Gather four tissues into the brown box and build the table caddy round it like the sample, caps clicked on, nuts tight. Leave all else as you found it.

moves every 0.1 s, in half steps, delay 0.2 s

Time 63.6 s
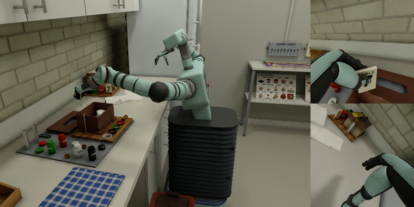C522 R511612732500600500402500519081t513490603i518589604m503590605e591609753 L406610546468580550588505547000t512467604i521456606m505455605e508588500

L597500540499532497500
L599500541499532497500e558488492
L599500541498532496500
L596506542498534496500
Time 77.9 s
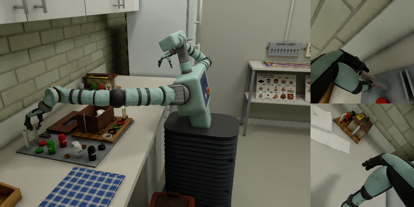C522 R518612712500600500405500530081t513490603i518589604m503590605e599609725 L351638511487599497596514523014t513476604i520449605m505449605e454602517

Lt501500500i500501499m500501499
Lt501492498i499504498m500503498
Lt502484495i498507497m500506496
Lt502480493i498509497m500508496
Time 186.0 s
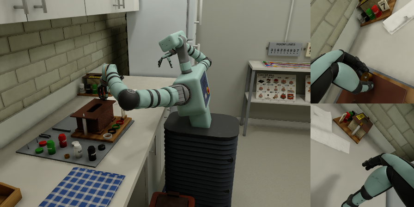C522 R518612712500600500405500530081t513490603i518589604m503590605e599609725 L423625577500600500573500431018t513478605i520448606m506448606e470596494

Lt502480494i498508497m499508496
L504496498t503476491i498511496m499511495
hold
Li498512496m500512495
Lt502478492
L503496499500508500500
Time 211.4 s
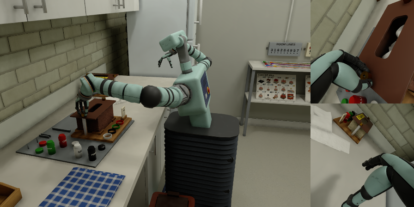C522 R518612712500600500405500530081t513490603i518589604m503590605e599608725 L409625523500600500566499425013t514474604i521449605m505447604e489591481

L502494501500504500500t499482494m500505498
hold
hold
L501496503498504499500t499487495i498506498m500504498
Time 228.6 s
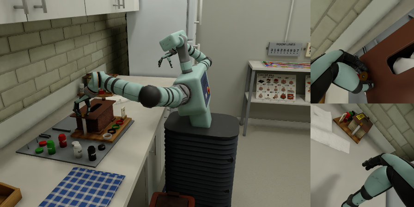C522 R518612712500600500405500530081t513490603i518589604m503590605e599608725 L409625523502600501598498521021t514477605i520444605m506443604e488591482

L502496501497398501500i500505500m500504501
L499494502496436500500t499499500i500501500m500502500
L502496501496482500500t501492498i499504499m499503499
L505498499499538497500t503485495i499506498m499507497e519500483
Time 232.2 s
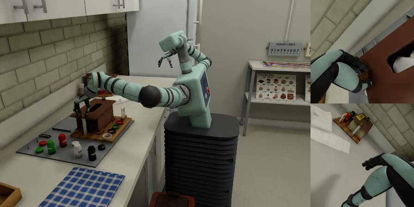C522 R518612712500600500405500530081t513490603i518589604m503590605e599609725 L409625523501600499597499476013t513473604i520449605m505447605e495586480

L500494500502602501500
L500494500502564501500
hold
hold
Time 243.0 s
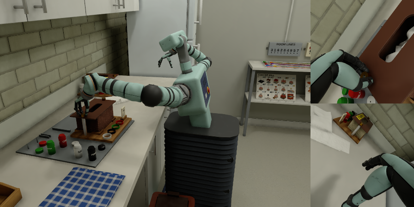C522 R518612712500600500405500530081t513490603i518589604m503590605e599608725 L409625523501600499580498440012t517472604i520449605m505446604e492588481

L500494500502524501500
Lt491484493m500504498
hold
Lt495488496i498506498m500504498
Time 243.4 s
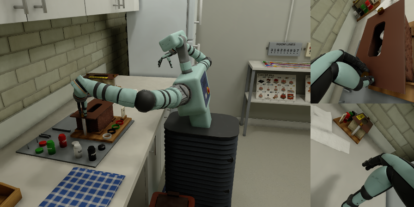C522 R518612712500600500405500530081t513490603i518589604m503590605e599608725 L409625523500600500551500414010t520471604i521449605m505447605e487592482

Lt498496499i499502499m500501499
Lt500501500i500499500m501500500
Lt500501500i500499500m500499500
Lt499501500i500498500m500498500
Lt499502500i500497500m500497500
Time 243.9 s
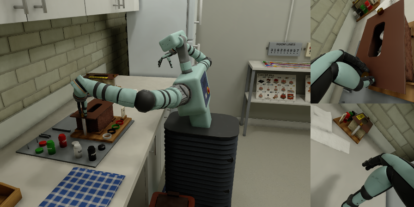C522 R518612712500600500405500530081t513490603i518589604m503590605e599608725 L408625523500600500551500414014t521474604i521448605m505446605e487592482

Lt499503500i500496500m500496500
Lt499503500m500498500
Lm500501500
Lt499501500i500498500m500501500
Lt496501500
L503498499t495502500m500499501
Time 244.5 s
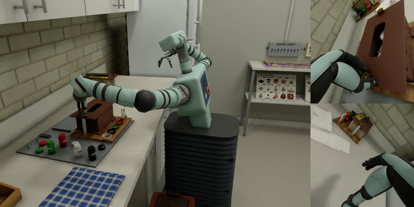C522 R518612712500600500405500530081t513490603i518589604m503590605e599608725 L408625523500600500551500414021t520477604i521443605m505444604e487592482

L503498499500494500500t495502500
L503498499500456500500t496501500i499500500
L503498499498416499500
L504496500499400502500
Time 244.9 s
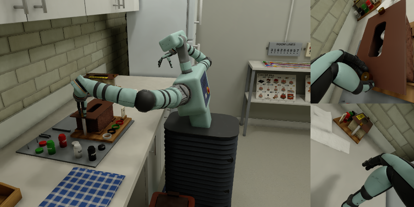C522 R517612712500600500405500530081t513490603i518589604m503590605e599608725 L408625523501600500563500422024t514478604i521442605m505443605e490590481

L503496502499396502500
L503496502500396500500t500494499i500503499m500503499
L500496500502404501500t501487497i499507499m500507498
L498496499501440503500t501480493i499510497m500511496
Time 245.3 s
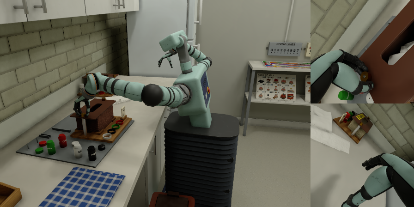C522 R518612712500600500405500530081t513490603i518589604m503590605e599608725 L409625523501600500599499489022t513478604i520443605m505443605e494586481

L499496497499478502500t499504501i500499500m501499500
Li501496501
Lt500500501i500498500m500501500
Lt501489497i499505499m499506498
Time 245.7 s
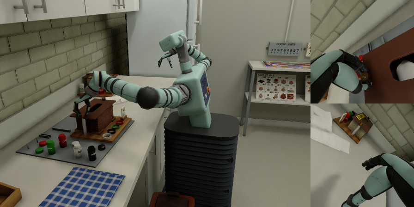C522 R518612712500600500405500530081t513490603i518589604m503590605e599608725 L408625523500600500599500516019t513476604i520445605m506444605e491589481

L503498499t502479493i499510497m499510496
Lt501484494i499507498m500507497
Lm500507498
Li499506499
L501496498500502500500
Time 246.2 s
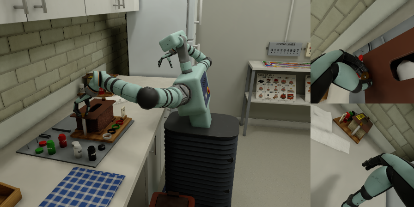C522 R518612712500600500405500530081t513490603i518589604m503590605e599608725 L409625523500600500599500516014t514474604i519447604m505447604e491589481

L503498499500516500500t500485495i499507498m500508497
L503498499500530500500
L503498499500536500500t500484495
L503498499502536501500t500481493i499509497m500509496
L502498501502536501500t500479492i499511497
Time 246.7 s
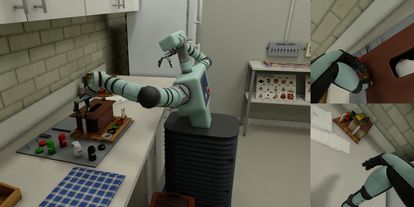C522 R518612712500600500405500530081t513490603i518589604m503590605e599608725 L409625523500600499600500501015t514474604i519447605m505447605e494587481

L501496503500536500500t499480492i499511496m500509496
L502496504500536500500
L502496504500536500500t497480492
L502496504500536500500
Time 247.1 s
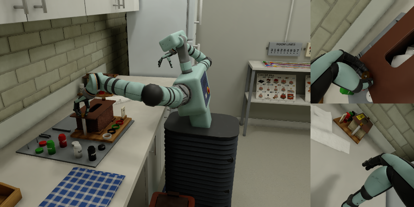C522 R518612711500600500405500530081t513490603i518589604m503590605e599608725 L408625522500600500596500474014t517474604i520446605m505448604e496585480

L504496505500538500500
L504496505500538500500t494480492m500507497
L504496505501534498500
L504496505501522498500
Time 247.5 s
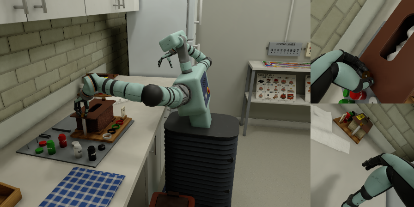C522 R518612711500600500405500530081t513490603i518589604m503590605e599608725 L408625522499600500586500448013t518473604i520446605m505449604e495586480

hold
Lt492480492
hold
Lt495485495i499509498m500505498
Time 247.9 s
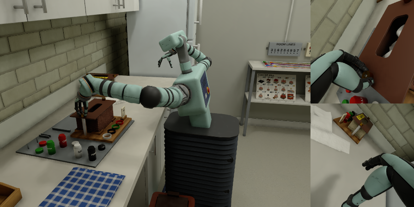C522 R518612711500600500405500530081t513490603i518589604m503590605e599608725 L408625522500600500578500438013t518474604i520446605m504450604e493587480

Lt498495498i500503499m500502499
Lt500501500i500499500m500499500
Lt500501500m500498500
Lt500502500i500498500m500497500
Li500498500m500497500
Lt499501500
Li500501500m501499500
L503496499500494500500i500501500
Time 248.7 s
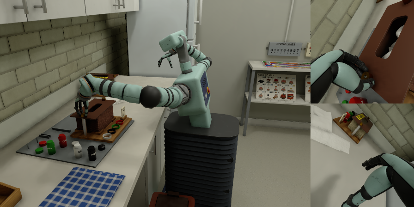C522 R518612712500600500405500530081t513490603i518589604m503590605e599608725 L408625523500600500578500438019t518476604i520444605m504446604e493587481

L503498499498456499500
L504498500498416499500
L504496500499402502500
L502496501499398502500t495501501i500499501m500498501
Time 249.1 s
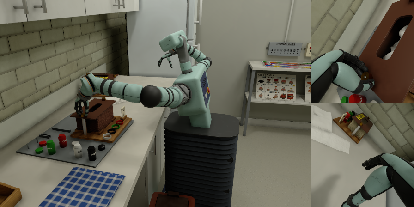C522 R518612712500600500405500530081t513490603i518589604m503590605e599608725 L408625523501600500591499458019t517477604i520445605m505445604e495585480

L502498501502396501500t496497500i500501500m500501500e446540513
L501498498501404503500t496501500i500499500m501500500
L500496500499442502500t499501500m501500500
L502496501497480501500i500499500
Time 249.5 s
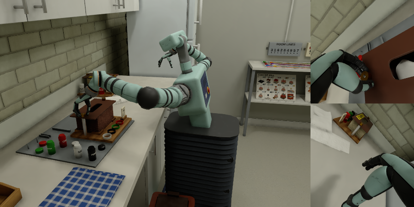C522 R518612712500600500405500530081t513490603i518589604m503590605e599609725 L409625523500600501594500533019t514476604i520444605m505444605e486592483

L505496499498496499500
Lt500498500i500502500m500502500
Lt500495500i500504500m500504500
L500498500i500504500m500505500
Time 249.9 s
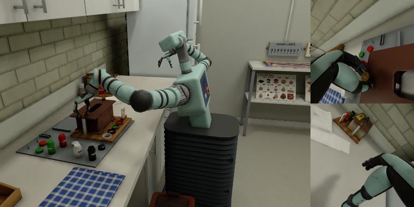C522 R518612712500600500405500530081t513490603i518589604m503590605e599609725 L409625523500600500587500549021t513477604i520444605m506444605e484593484

Lt500496500i500499500m500499500
Lt501495498i499502499m499502499
Lt502486495i499506498m499506497
Lt502479491i498511496m499511495
Lt502478491i498512496m500511495
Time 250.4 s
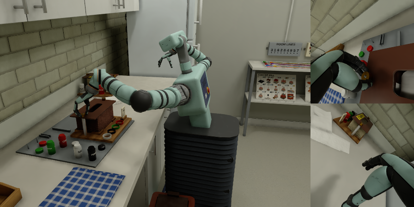C522 R518612712500600500405500530081t513490603i518589604m503590605e599609725 L409625523500600500587500549015t513473604i520446605m505446605e484593484

hold
Lt503479492i499511497
L503498499500502500500
L503498499500516500500
L502498501500530500500
L502498501500534500500t501485495i498507498m499507498
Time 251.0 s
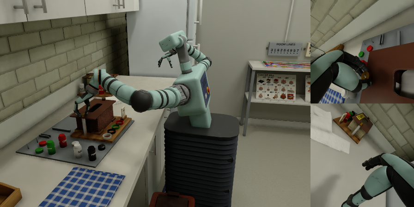C522 R518612712500600500405500530081t513490603i518589604m503590605e599609725 L409625523500600500590500544014t513473604i521447605m506447604e485593483

L502498501503536499500t500486495
L500498500501536498500t499484494i498509497m500508497
L502498501500536500500t499481493i498510497m501508497
L501498503502536501500t498479491i498511496m501509496
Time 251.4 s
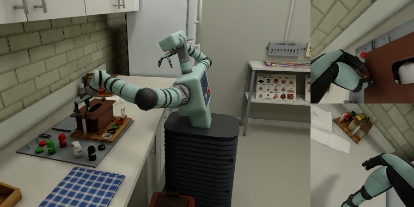C522 R518612712500600500405500530081t513490603i518589604m503590605e599609725 L409625523501600500598499519013t516473604i520446605m504448604e490589481

L501498503500538500500t496480491
L501498505500538500500
L501498505500536500500t493480492i499512496m501507497
L501496505502536501500
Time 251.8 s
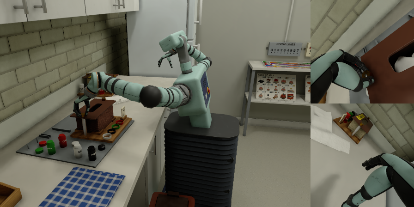C522 R518612711500600500405500530081t513490603i518589604m503590605e599609725 L409625522500600499600500491012t519472603i519446605m504449604e494586480

L501496505502534501500t491480492
L503496506500522500500
Lt489480491
hold
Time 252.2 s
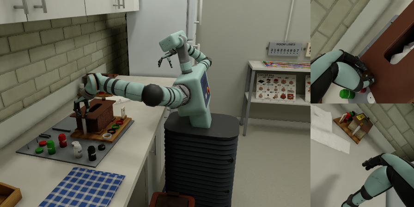C522 R518612711500600500405500530081t513490603i518589604m503590605e599609725 L408625522499600499595500469011t520472604i520446605m504450604e496585480

Lt487480491
Lt494485495i499509497m500504498
Lt496495498i500503499m500501499
Lt500501500i500499500m500499500
Lt500501500m501498500
Lt500502500i500498500m501497500
Lt499502500i500497500m500496500
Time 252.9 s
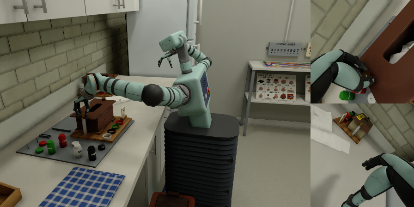C522 R518612711500600500405500530081t513490603i518589604m503590605e599609725 L408625522499600499595500469013t521473604i520445605m503450604e496585480

Lt499502500i500498500m500498500
Lm500498500
Lt500501500m500499500
L501498498t500501500
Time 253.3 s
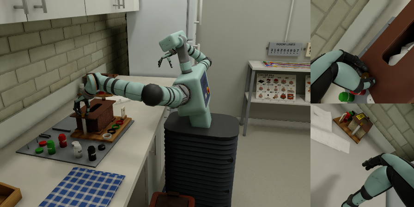C522 R518612712500600500405500530081t513490603i518589604m503590605e599609725 L408625523500600500595500468019t520475604i520443605m504446604e496585480

L500498500500496500500t493502501m501498501
L500498500501468498500t493497500i499502500m501500501
L503498499500444500500t494501501i500501500m501499501
L503496499499458502500i500501500
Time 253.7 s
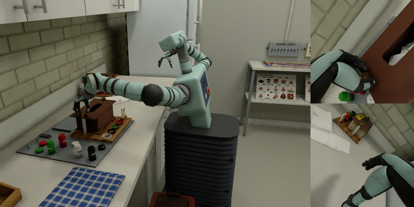C522 R518612712500600500405500530081t513490603i518589604m503590605e599609725 L408625523500600500596500473021t517477604i520443605m504444605e495586480

hold
hold
Lt500496500i500502500m500503500
Lt500494500i500504500m500505500
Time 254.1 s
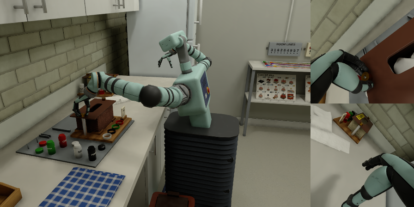C522 R518612712500600500405500530081t513490603i518589604m503590605e599609725 L408625523500600500600500497021t513477605i520444605m505444605e494587481

Lt500494500i500504500m500505500
Lt500499499i500504500m500501500
Li500505500m500500499
Lt500488497i499503499m500506498
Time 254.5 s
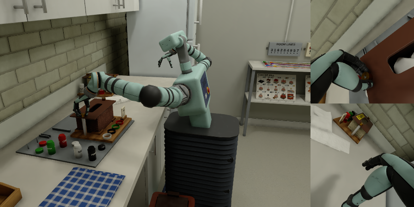C522 R518612712500600500405500530081t513490603i518589604m503590605e599609725 L408625523500600500600500497016t513476605i520448605m505446606e494587481

Lt502479493i498506497m500510496
Lt502479493i498506497
hold
L501496498i499507498
L501496498500502500500
L501496498500516500500t501480493m499510496
L501498498500530500500t502477491i499508497m499511495
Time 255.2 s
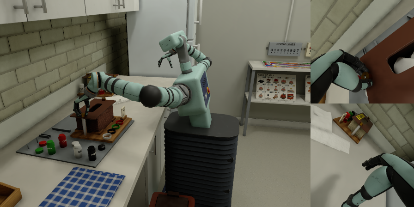C522 R518612712500600500405500530081t513490603i518589604m503590605e599609725 L408625523500600500600500496014t513474605i520449605m506447605e494587481

L501498498502534501500t501475491i499510497m499512495
L501496498502536501500t501474489i498510496
L500496500500536500500t499475489
L502496501500536500500i498511496
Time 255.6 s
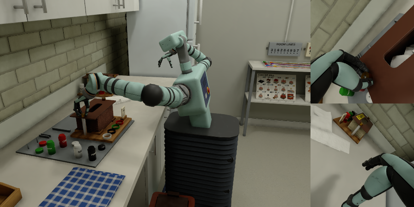C522 R518612712500600500405500530081t513490603i518589604m503590605e599609725 L408625523500600500596500472012t517473605i520448605m505448605e495585480

L502496501500536500500
L502496501500536500500t495476490i499512496
L502496501500538500500
L503496502500538500500t491476490m501509496
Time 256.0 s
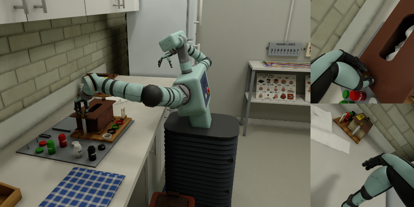C522 R518612712500600500405500530081t513490603i518589604m503590605e599609725 L408625522500600500585500447011t520472604i520447605m504450605e494586480

L503496502500536500500
L502496504500534500500t488477490
L502496504501522498500t486478490
Lt484478490m501507496
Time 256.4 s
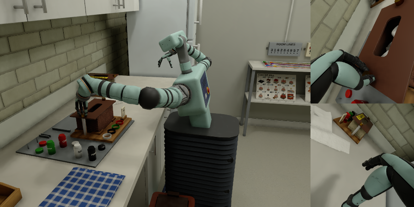C522 R517612711500600500405500530081t513490603i518589604m503590605e599609725 L408625522499600500568500426009t524471604i521447605m504451605e491589481

hold
L505496503500502500500
hold
L504496505
Lt489482493i498510496m501505497
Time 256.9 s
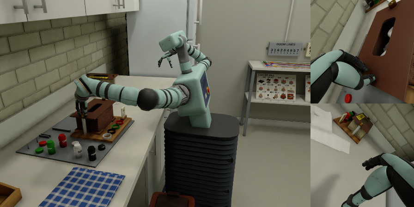C522 R518612711500600500405500530081t513490603i518589604m503590605e599609725 L408625522499600500565500424009t524471604i521447605m504451604e491590481

Lt495494498i499503499m500502499
Lt500501500i500499500m500499500
Li500499500m500498500
Lt499502500i500498500m500497500
Lt499502500i500497500m500497500
Lt497506500i500495500m500494500
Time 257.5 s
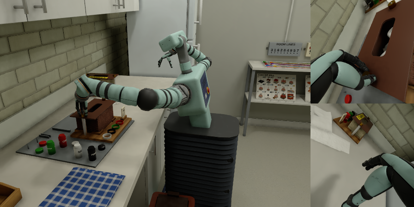C522 R518612712500600500405500530081t513490603i518589604m503590605e599609725 L408625523500600500565500424012t525473604i520446605m504450604e490590481

Lt493507500i500497500m501494500
Lt491504500i500499500
Lt492502500
L503496499500492500500
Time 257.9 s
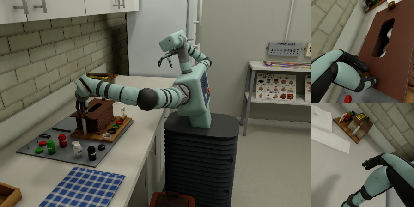C522 R518612712500600500405500530081t513490603i518589604m503590605e599609725 L408625523500600500565500424023t520478604i520442605m504443604e490590481

L503498499500456500500t497500500
L503498499498416499500
L504496500500400500500
L503496502500396500500t499498500i500502500m501501500
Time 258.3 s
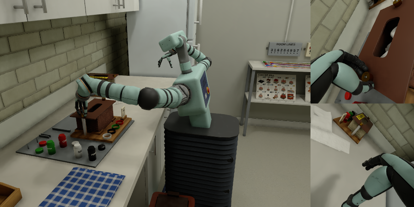C522 R517612712500600500405500530081t513490603i518589604m503590605e599609725 L408625523501600500581499441025t514479604i520442605m505442605e494587480

L502498501500396500500t500497500i499502500m501500500
L498496499501402503500t501490498i499505499m500504499
L499494497500438504500t500499500i500501500m500500501
Lt500492498i500505499m500504499
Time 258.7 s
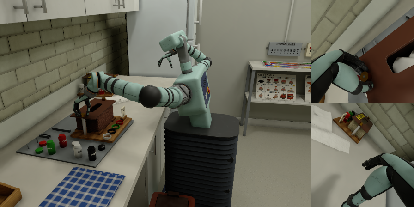C522 R518612712500600500405500530081t513490603i518589604m503590605e599609725 L408625523501600500599499515021t513477604i520444605m506443605e489590481

Lt500501501i500498501m500500501
L503498499t500502501i500501501m500502501
Li500499500m500503501
Lt500501500m500505500
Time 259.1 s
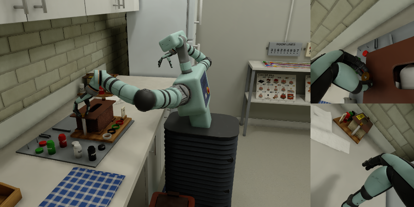C522 R518612712500600500405500530081t513490603i518589604m503590605e599609725 L408625523499600500595501533019t513476604i520445605m505445605e488592482

Lm500503500
Lt501490497i499505499m500504498
Lt501484496i499508499m500506497
Lt501488497i499506499m500505498
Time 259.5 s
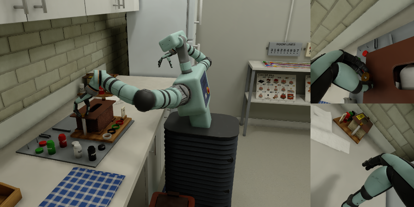C522 R518612712500600500405500530081t513490603i518589604m503590605e599609725 L408625523499600500595501532019t513478605i520445605m505447606e488592482

Lt501487496i499506498m499506497
L503498499500502500500t502485495i499507497m499507496
L503498499501514498500t502484495i499508497m499508496
L503498499501528498500
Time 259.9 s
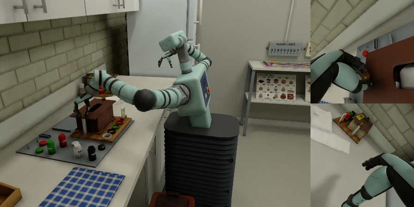C522 R518612712500600500405500530081t513490603i518589604m503590605e599609725 L408625523499600500595501532015t512475604i520448605m505448605e488592482

L503496499500536500500m500507497
L503496499500536500500
L502498501500536500500t499485495
L502496501500536500500
